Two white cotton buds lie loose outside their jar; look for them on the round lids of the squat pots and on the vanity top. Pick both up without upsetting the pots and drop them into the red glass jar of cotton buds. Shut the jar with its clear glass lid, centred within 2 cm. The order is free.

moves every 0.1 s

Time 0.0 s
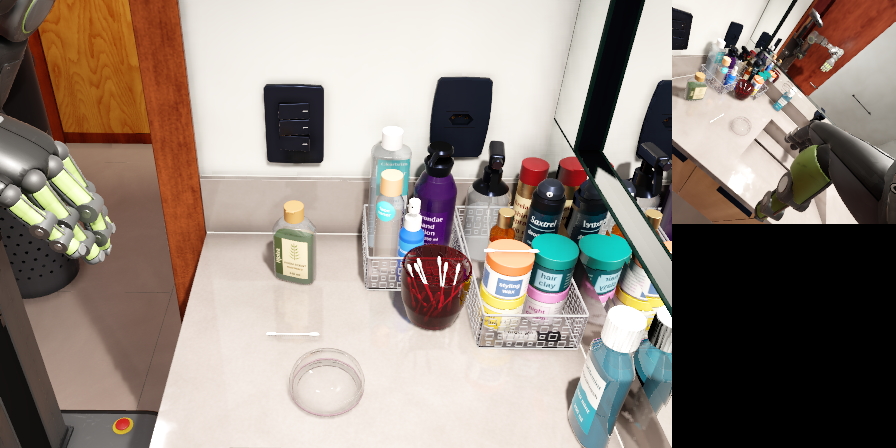C535 R442576359500600500600500500084t516498613i525600610m507602614r489602610l471598591e414548430

R500499501
Ri499500500m500499500
Ri497500500m499483499r499492502l500498501
Ri495500500m499459487r498467499l501481506
Ri494500499m499452466r499446480l502457498
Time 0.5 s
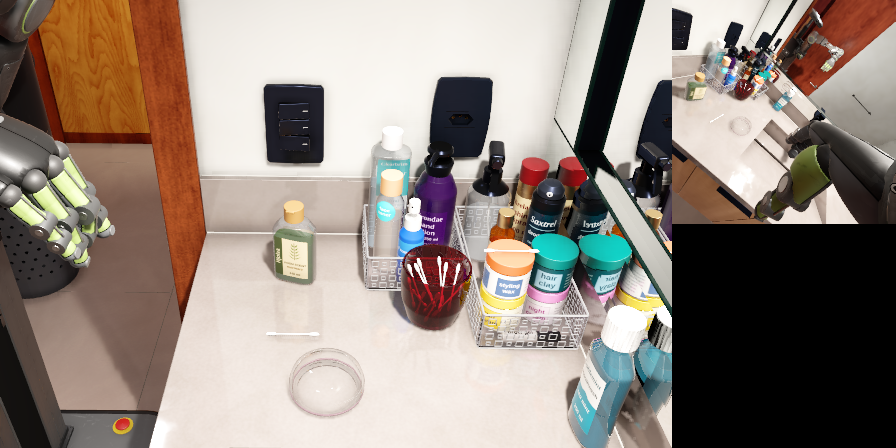C535 R442576359500600500600500500073t516498613i521600610m506574609r487581612l471587595e414548430

Ri495500499m500467462r500454457l503450477
Ri498501500m501487469r501477456l503466463
Ri498501500m501497488r501497471l501487469
Ri499500500m501498494
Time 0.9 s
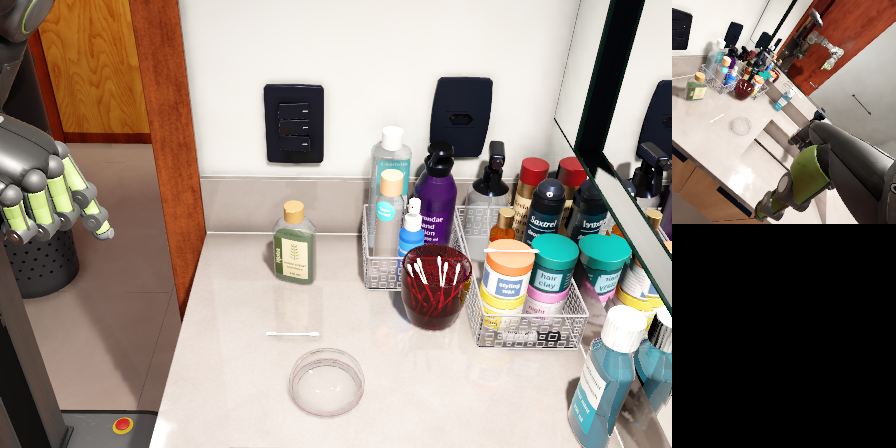C535 R442576359500600500600500500062t516498613i518601609m506551573r488546566l474544561e414548430

Rm500499497r500500496l500500495
R504505506499497499500t500506500i499494502
R510513513499492498500t500510498i499493500
R518523521499486496500t500512494i500489492
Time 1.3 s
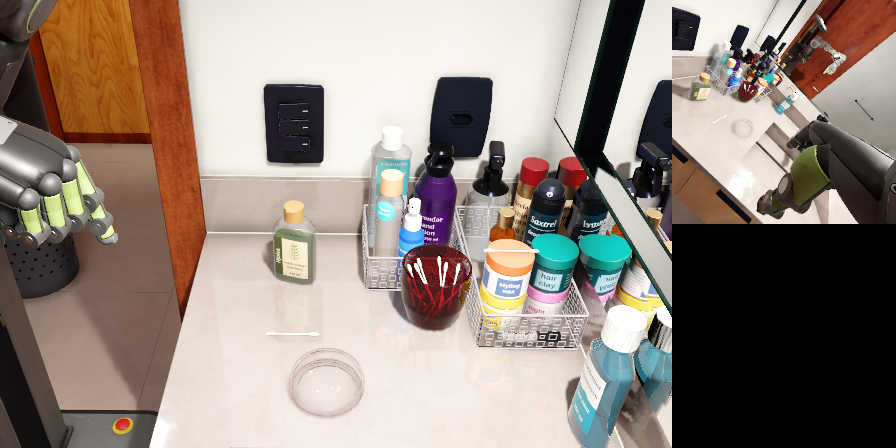C535 R444580362502600499600499506050t516505613i517593611m506550571r488546563l474544558e415548431

R524530525499483495500t502511489i502489489
R527534528498481495500t502512486i502491488
R527536529498480494500t502510489i502491493
R527535530498479494500t501510493i502490497
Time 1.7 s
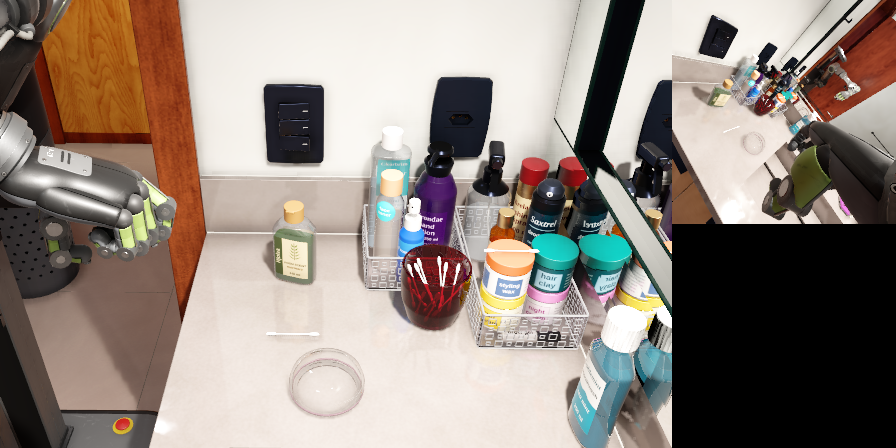C535 R455593372509600498595492531029t518519599i519579598m506550571r488546563l474544558e417550436

R527535529499479494500t500509497i501491499
R527535529499479494500t500512499i502489499
R527536529498479494500i501493500
R527536529498480494500t500507500
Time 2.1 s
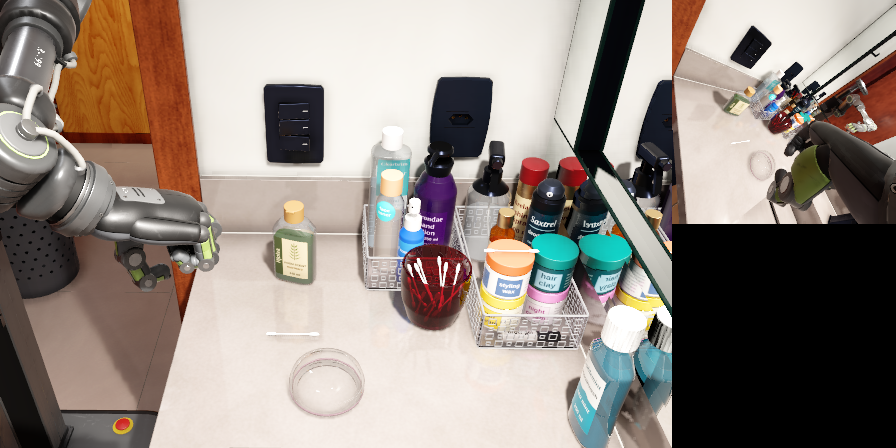C535 R465606382517599500582486556012t518531598i521568597m506550571r488546563l474544558e420553438

R527535529498480494500t500505500i500496500
R527535529498480494500t500502500i500499499
R527535529498480494500t501500498i501493497m500500499r500500499l500500499
R527535529499480494500t500498500i500499500m500501500r500501500
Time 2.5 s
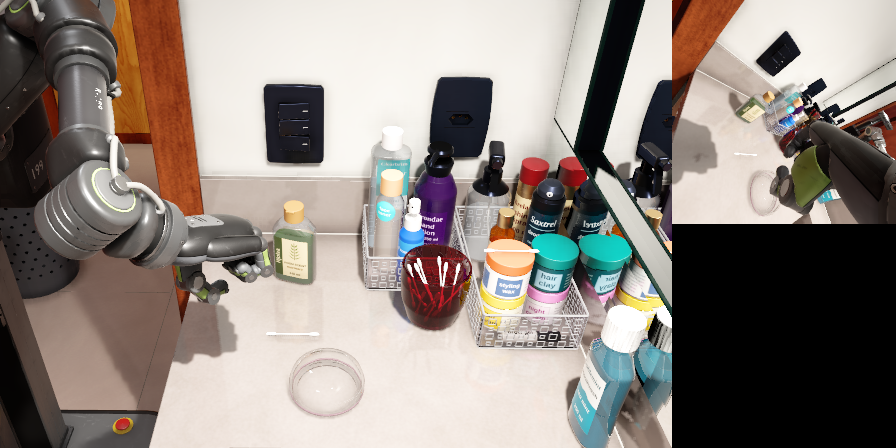C535 R476620393524597503563483576007t519534597i521564596m506550570r488546563l474544558e425557438

R527535529499479494500t500502500m500500501
R526534528498480494500t501507497i501496498m500500499r500500499
R525533526498481495500t500502500i500501500m500500501r500500501
R520532523499485496500t500502499i500498499m500500499r500499500
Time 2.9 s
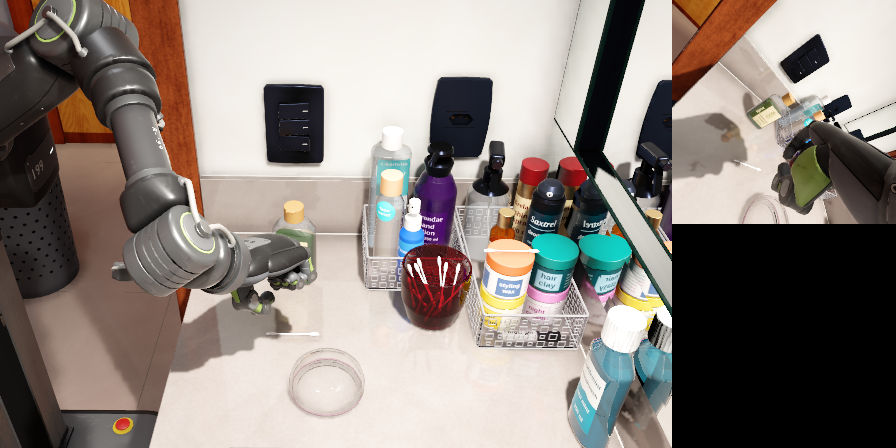C535 R486633403529596508540481590003t519537596i522563596m506550570r488546563l474544557e430564436

R515531520499488496500t499499502i499503502m500500501r500500501l500500501
R509528516499493497500
R504525512i500502501
R501517508500499499500
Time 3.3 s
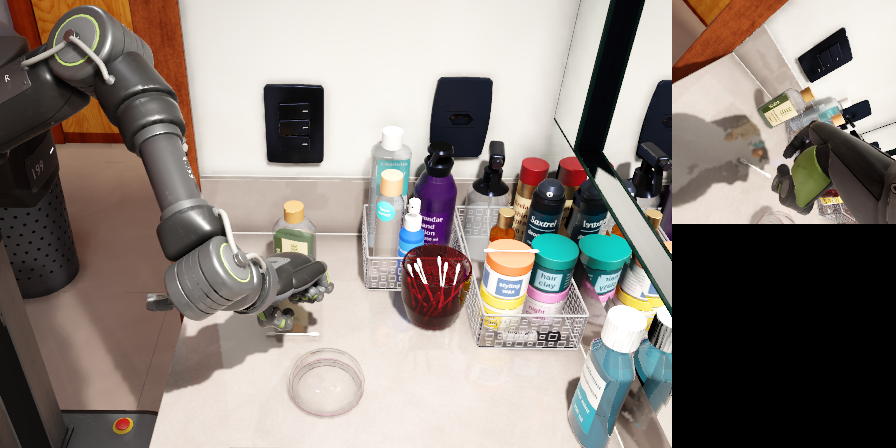C535 R490644409531595510532480593005t518537598i521565597m506550571r488546564l474544558e434570435

hold
R499501502500500500500
hold
hold
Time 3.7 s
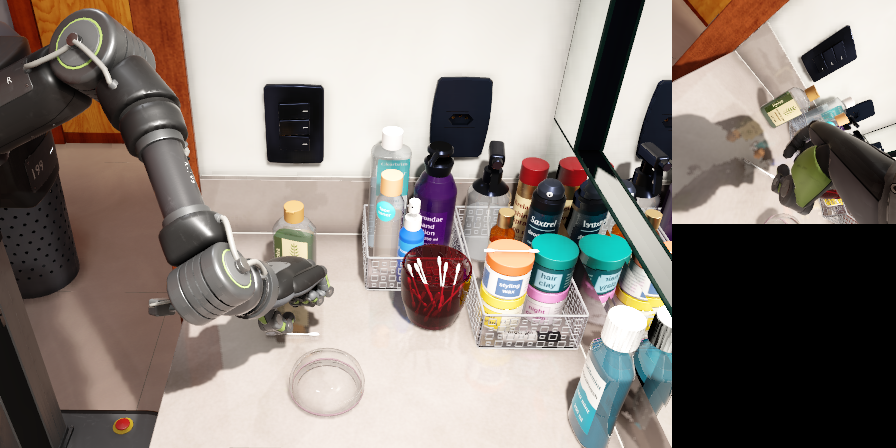C535 R490645409531595510531480593005t518536598i521565597m506550571r488546564l474544558e435571435

hold
hold
R498498501
hold
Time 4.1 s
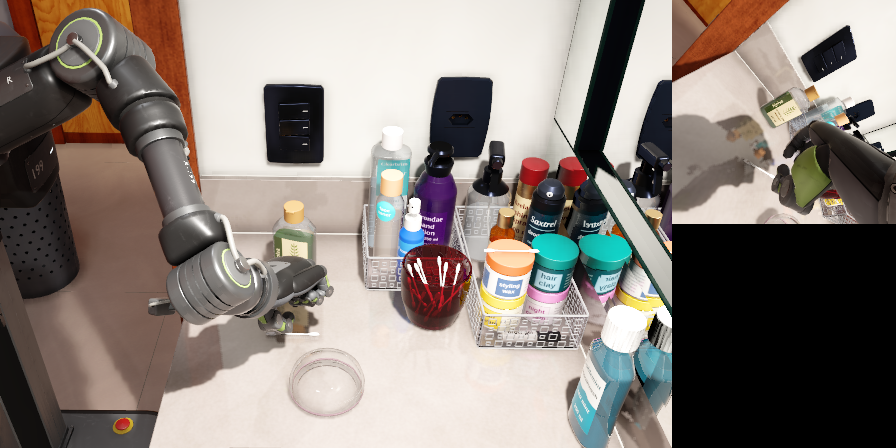C535 R490645409531595510531480593005t518536598i521565597m506550571r488546564l474544558e435570435

hold
hold
hold
R498500501
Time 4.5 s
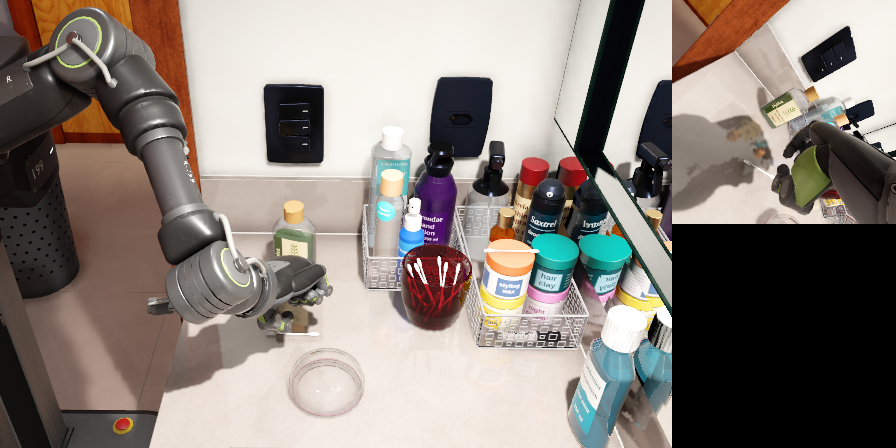C535 R490645409531595510531480593005t518536598i521565597m506550571r488546564l474544558e434570435

R497502501
R495503500
R496504500
R498505500
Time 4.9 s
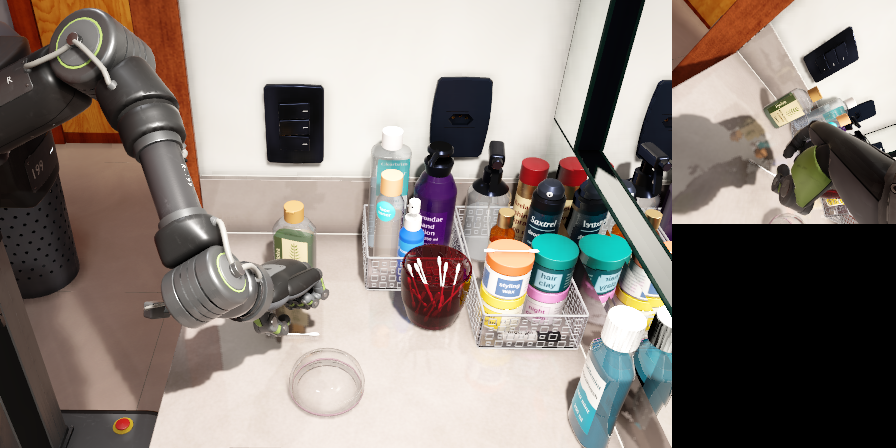C535 R488646409531595510531480593005t518536598i521565597m506550571r488546564l474544558e435570435

R499506501
R499506501
R499505501
R499505501
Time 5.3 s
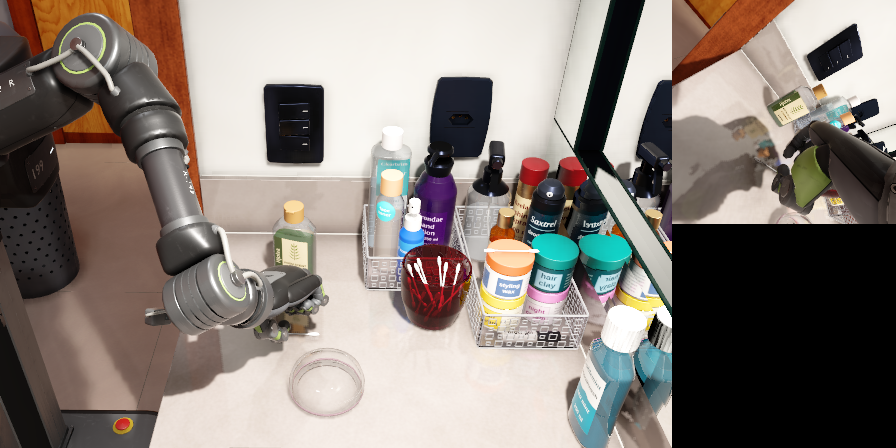C535 R488649409531595510531480593005t518536598i521565597m506550571r488546564l474544558e435572435

R499506501
R499506501
R499505501
R500504502
